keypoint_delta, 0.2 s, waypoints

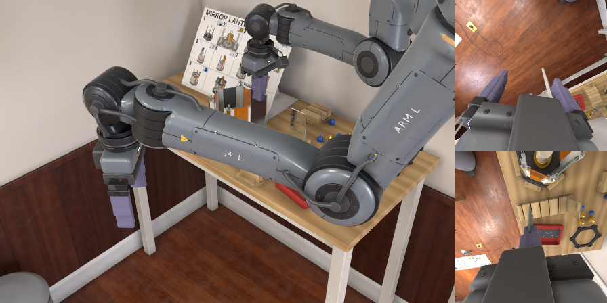R 67 668 1188, -2 100 2, 70 0 72, 2. L -182 573 658, 0 100 0, 5 0 100, 94. Base. Camera 917, -2 58 81, 100 3 0

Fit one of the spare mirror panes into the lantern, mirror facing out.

R452442551483497524476497518 L500500500 B500500500
